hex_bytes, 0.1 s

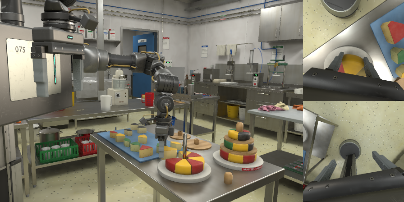R -192 57 523, 0 100 0, -29 0 -96, 110. L 53 365 968, 0 100 0, 19 0 98, 59. Base. Camera 439, 0 15 99, 100 -2 0

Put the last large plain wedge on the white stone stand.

8008008008008008000007FE8088788008008007EB800800800
